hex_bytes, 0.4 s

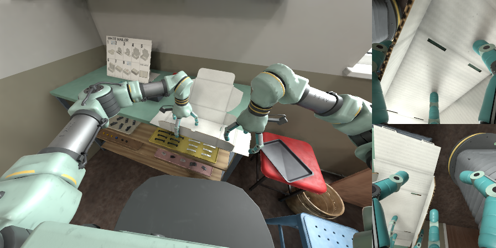R 218 394 293, 0 100 1, -60 1 -80, 89, tips 0 -53 147, 46 27 146, -45 26 146. L -18 477 449, 0 100 1, -62 -1 78, 130, tips 0 73 147, 63 -36 146, -64 -37 146. Base. Head 7 46. Camera 493, 0 72 69, 100 0 0

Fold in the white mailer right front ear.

85F77CA057FD80585E5E18008008008008008008008008008008008008008008003038007EE7F8800800800800800800800800800800800
